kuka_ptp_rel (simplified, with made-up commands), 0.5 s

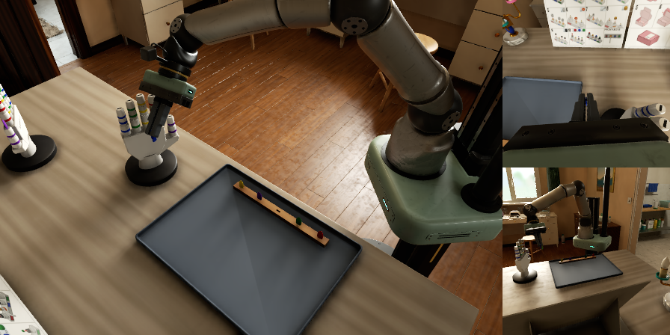R joints -19 40 -45 87 78 71 75, 690 32 215, 40 58 -71, 82 -57 -1, 3. Torso joints 528. Base. Camera 531 684 743, -6 -70 -71, -100 8 1

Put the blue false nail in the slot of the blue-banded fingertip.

PTP_REL {A1 0.41, A2 3.73, A3 -6.27, A4 -9.63, A5 1.13, A6 -11.96, A7 25.14}
GRIP(0.0)
SET_torso({t1 -2.2})
